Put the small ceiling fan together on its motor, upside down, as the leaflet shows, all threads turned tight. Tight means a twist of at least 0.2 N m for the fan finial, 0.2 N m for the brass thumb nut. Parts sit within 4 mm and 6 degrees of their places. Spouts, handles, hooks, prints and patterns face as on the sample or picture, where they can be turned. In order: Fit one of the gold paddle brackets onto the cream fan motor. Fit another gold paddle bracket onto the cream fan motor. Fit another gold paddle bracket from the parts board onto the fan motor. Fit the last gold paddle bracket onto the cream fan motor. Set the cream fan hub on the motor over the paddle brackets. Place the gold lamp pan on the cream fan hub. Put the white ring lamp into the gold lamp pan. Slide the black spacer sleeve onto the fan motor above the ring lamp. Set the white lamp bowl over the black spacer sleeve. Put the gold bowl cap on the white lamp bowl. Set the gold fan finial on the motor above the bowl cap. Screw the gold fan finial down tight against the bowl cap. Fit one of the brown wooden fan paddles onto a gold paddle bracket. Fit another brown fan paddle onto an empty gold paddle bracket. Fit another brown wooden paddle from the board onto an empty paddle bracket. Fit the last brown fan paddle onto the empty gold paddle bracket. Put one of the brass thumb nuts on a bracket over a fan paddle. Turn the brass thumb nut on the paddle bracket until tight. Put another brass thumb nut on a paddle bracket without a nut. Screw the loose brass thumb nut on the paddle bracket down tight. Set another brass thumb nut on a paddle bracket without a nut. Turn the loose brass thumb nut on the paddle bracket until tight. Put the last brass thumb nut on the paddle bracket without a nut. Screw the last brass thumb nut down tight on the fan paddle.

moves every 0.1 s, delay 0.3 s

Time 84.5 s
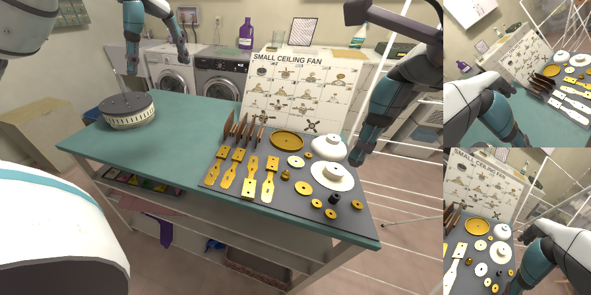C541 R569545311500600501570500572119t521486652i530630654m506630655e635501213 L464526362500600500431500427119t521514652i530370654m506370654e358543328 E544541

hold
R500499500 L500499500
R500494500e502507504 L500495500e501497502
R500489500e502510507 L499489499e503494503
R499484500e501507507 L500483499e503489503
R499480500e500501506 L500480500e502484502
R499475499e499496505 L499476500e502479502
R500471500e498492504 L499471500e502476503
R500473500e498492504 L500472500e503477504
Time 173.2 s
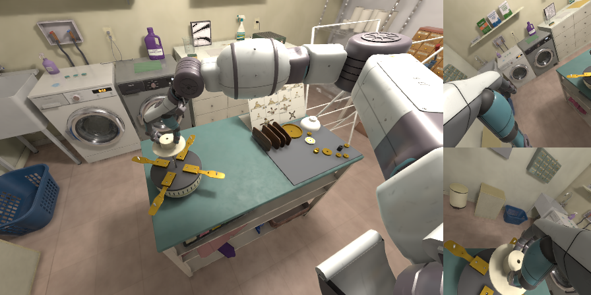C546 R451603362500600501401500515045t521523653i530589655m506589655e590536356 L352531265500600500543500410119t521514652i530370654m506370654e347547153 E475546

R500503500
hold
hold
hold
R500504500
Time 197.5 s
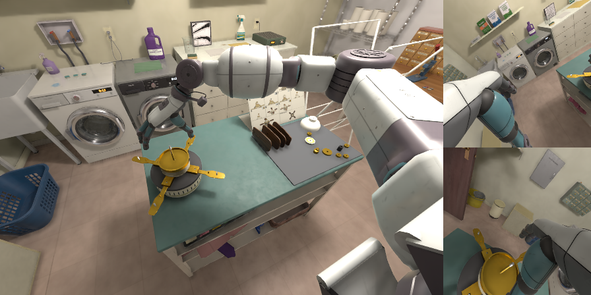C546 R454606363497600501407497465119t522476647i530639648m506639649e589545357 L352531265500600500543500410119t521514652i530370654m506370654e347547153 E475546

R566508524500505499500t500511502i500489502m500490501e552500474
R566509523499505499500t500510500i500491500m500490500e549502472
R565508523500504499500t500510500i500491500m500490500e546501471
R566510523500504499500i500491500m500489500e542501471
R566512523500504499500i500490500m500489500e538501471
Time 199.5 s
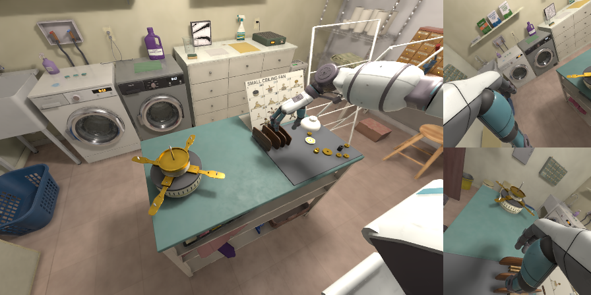C546 R582626406499600501400499494066t521514654i530599655m506600655e650546313 L352531265500600500543500410119t521514652i530370654m506370654e347547153 E475546

R561527522500505498500m500501500
R558530521500506498500
R547534517500506499500t500500501
R535536513500505499500e481516519
R520536508
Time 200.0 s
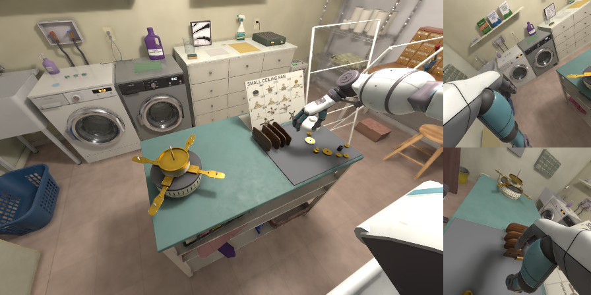C546 R614636417499600501400499501063t522516653i530600655m506600655e647549317 L352531265500600500543500410119t521514652i530370654m506370654e347547153 E475546

R508532504501502498500
R501525501
R500516500
R500507500
hold
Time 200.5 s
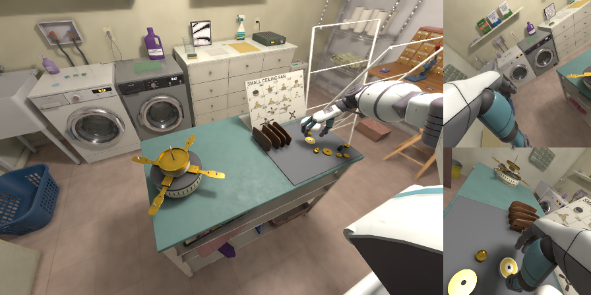C546 R631653423500600500400500508064t522516654i530600655m506600655e638558325 L352531265500600500543500410119t521514652i530370654m506370654e347547152 E475546

hold
hold
R499501500
R499503500
R499505500
R500506500
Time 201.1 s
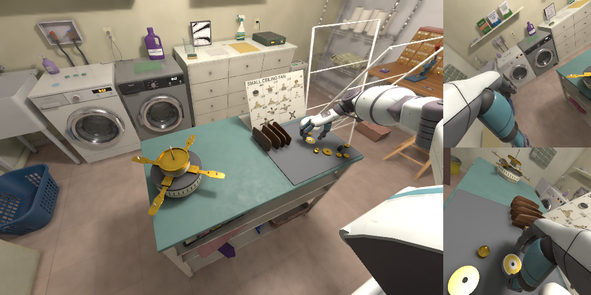C546 R631657423501600501400501509064t522516654i530600655m506600655e637560326 L352531265500600500543500410119t521514652i530370654m506370654e347547153 E475546

R500506500
R500506500
R500506500
R500505500
R500505500
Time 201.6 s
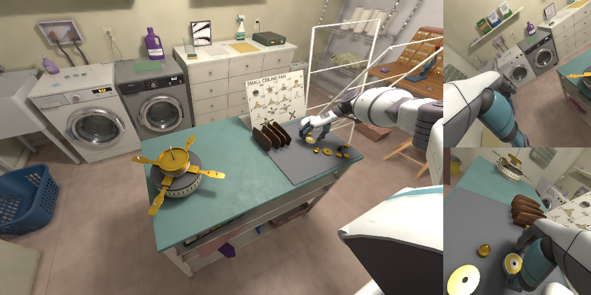C546 R631660423501600501400501509064t522516654i530600655m506600655e637561326 L352531265500600500543500410119t521514652i530370654m506370654e347547153 E475546

R500504500
R500504500
R500503500
R500503500
R500500500
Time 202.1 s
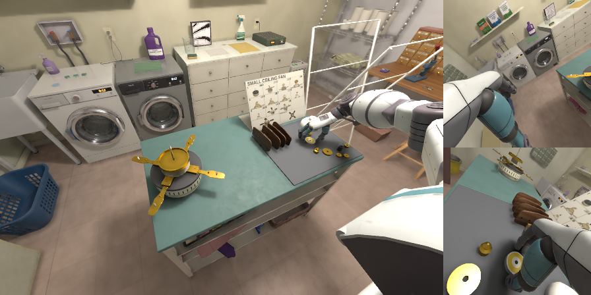C546 R631662423501600501400501509064t522516654i530600655m506600655e635563327 L352531265500600500543500410119t521514652i530370654m506370654e347547153 E475546

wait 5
Rm500499500
R500501500t500503500i500496500m500496500
R500502500t500505500i500495500m500495500
Rm500495500
Rt500505500i500495500m500495500
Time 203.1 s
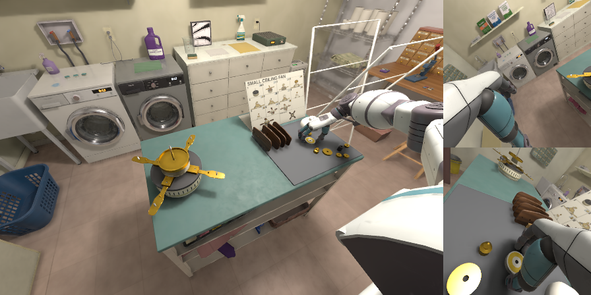C546 R631663423501600501400501509064t522516654i530600655m506600655e635563327 L352531265500600500543500410119t521514652i530370654m506370654e347547153 E475546

Ri500495500m500495500
Rt500505500i500495500m500495500
Ri500495500m500495500
Rt500505500i500494500m500495500
R500499500t500506500i500494500m500495500
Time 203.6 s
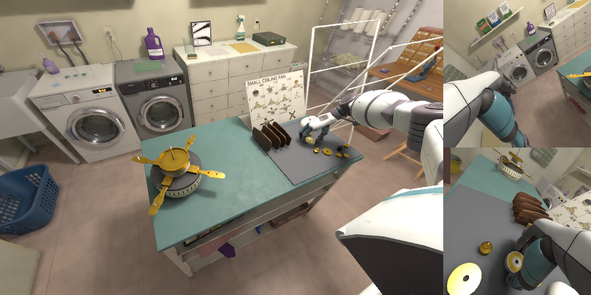C546 R631663423501600501400501509053t522519654i529594655m506593655e635563327 L352531265500600500543500410119t521514652i530370654m506370654e347547153 E475546

R500496500t500502500i500499500m500499500
R501489501t500506499i500498499m500499499
R501484500t500510498i500496499m500498499
R500483500t500511498i500494499
R499487500i500493499m500497499
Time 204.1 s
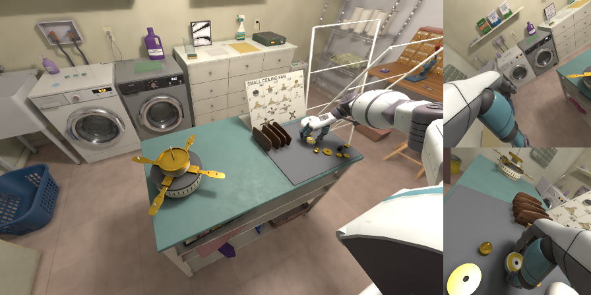C546 R631662423501600501400501509047t522521654i529589655m506587655e636563327 L352531265500600500543500410119t521514652i530370654m506370654e347547153 E475546

R499493500t501510499i500492499m500495499
hold
hold
hold
hold
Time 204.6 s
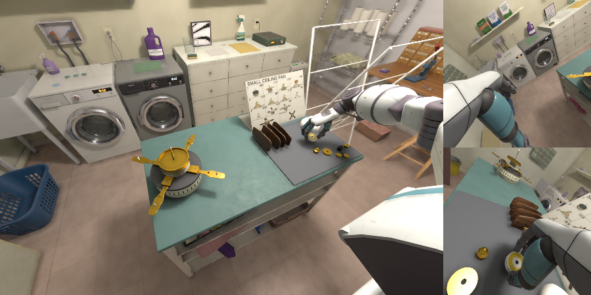C546 R630656423501600501400501509045t521523653i530589655m506588655e638559325 L352531265500600500543500410119t521514652i530370654m506370654e347547153 E475546

R500494500
R497486499
R489476496500498500500
R477471492500497500500
R461469487500497500500
